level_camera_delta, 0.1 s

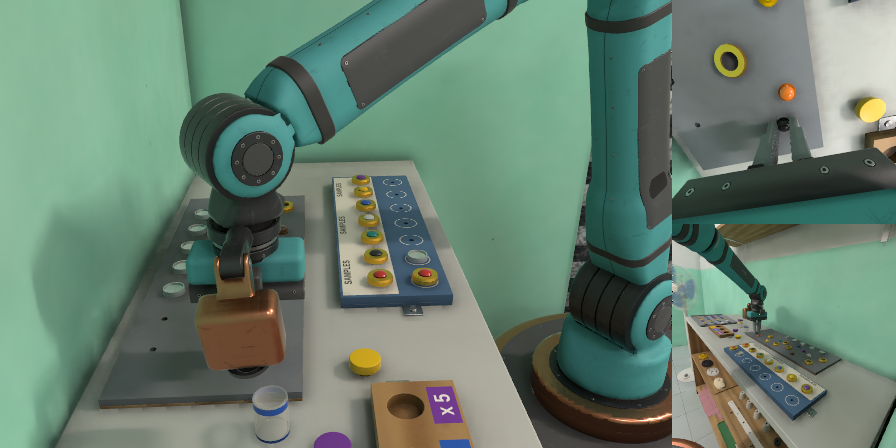R -91 387 527, 0 100 0, 100 0 3, 16. Camera 414, -1 42 91, 100 2 0

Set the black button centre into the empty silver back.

R500483501500500500495
